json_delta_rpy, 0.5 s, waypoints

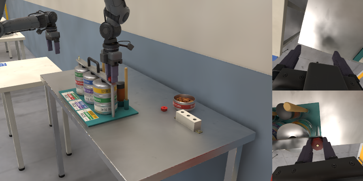R 184 -431 200, 0 0 -100, -10 -100 0, 31. L 257 296 179, 0 0 -100, 0 -100 0, 94. Base. Camera -451 -1308 583, 61 69 -38, 75 -66 0

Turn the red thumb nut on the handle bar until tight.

{"right": {"position": {"x": -0.2, "y": -0.1, "z": -0.1}, "rotation": {"roll": -0.5, "pitch": -0.6, "yaw": -59.2}, "grip": 0.01}, "left": {"position": {"x": -0.1, "y": 0.0, "z": 0.0}}, "base": {"forward": 0.1, "left": 0.1, "turn_left": 0.0}}
